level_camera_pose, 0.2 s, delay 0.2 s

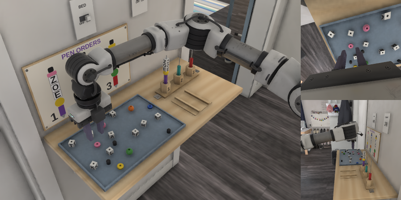R -165 606 567, 0 100 0, 70 0 72, 29. Camera 670, 0 65 76, 100 1 0
R459652392500600500570500572029

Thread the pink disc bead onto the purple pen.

R459656392
